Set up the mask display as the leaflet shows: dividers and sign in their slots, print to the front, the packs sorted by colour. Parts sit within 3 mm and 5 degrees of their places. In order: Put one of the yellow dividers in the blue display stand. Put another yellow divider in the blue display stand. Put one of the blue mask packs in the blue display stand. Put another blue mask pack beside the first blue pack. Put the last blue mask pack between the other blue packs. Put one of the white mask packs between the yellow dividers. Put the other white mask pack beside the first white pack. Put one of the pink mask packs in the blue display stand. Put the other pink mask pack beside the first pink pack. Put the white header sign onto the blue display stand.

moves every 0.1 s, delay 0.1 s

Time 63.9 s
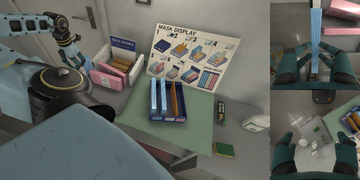C554 R602555256500600500438500579112t519434631i519566631m481566631r481434631e599511180 L426613371500600501592501461017t519517630i519484630m481484631r481517630e405530303 E551554

L524441492499498500500
L541453487499496500500
L555467482499495500500
L563478479499494500500
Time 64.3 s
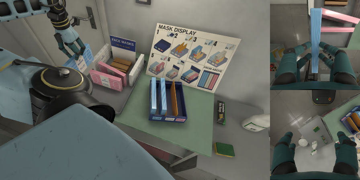C554 R602555257500600500438500579112t519434631i519566631m481566631r481434631e599511181 L434595368500600501593501463017t519517630i519484630m481484631r481517630e405526299 E551554

L567486478500494499500
L569491478500494499500
L569495477500494499500
L570498477499494499500e513509534
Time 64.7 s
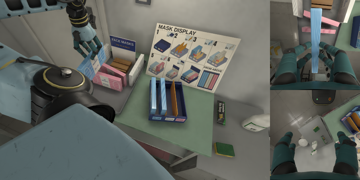C554 R602555256500600500438500579112t519434631i519566631m481566631r481434631e598511181 L458590361499600501595501470017t519517630i519484630m481484631r481517630e408524304 E551554

L570500477499494499500e516513539
L570501478500494499500e520519544
L570502478500494499500
L570502478500494499500
